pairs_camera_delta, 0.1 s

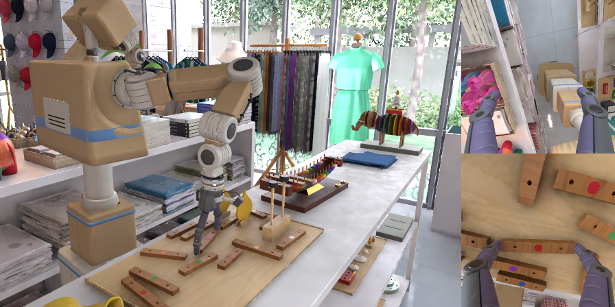R -61 227 1015, -9 95 28, -35 24 -91, 119, tips 0 -68 146, 0 68 146. L -414 -192 1684, -1 97 25, 72 18 -66, 126, tips 0 75 146, 0 -74 147. Base. Camera 498, 1 -97 -25

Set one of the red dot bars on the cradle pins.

R: position x=+0 y=+0 z=+0 rotation rx=+0.1 ry=+0.0 rz=+0.0 grip=-17 thumb thumb_x=+0 thumb_y=+18 thumb_z=+3 index index_x=+0 index_y=-29 index_z=+4 | L: position x=+0 y=+0 z=+0 rotation rx=+0.0 ry=+0.0 rz=-0.1
